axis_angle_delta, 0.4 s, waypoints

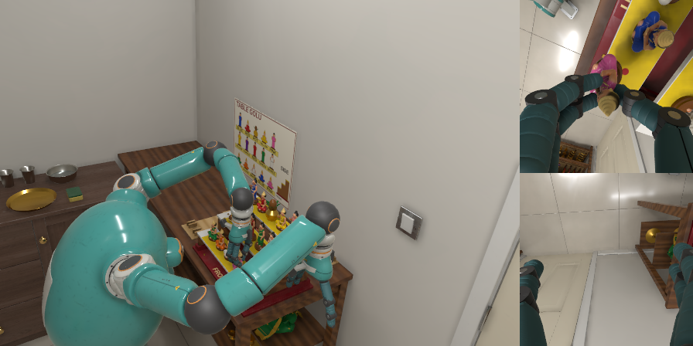R 441 -442 1204, 1 1 -100, -24 97 0, 126, tips 0 -75 145, 12 75 146, -12 74 146. L 375 -57 1036, 1 1 -100, 81 58 1, 9, tips 0 14 145, 12 -12 147, -12 -13 146. Base. Camera 66 -1087 1907, 29 84 -45, 95 -30 5

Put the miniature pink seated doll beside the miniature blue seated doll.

right position: 0.0 0.0 0.0; thumb: 0.0 -0.1 0.0; index: 0.0 0.0 0.0; middle: 0.0 0.0 0.0
left position: 3.4 0.8 -3.9; rotation: -0.43 -0.69 0.58 0.3; gripper: 0.0; thumb: 0.0 -1.0 -0.4; index: 0.0 0.8 -0.3; middle: 0.0 0.7 -0.2
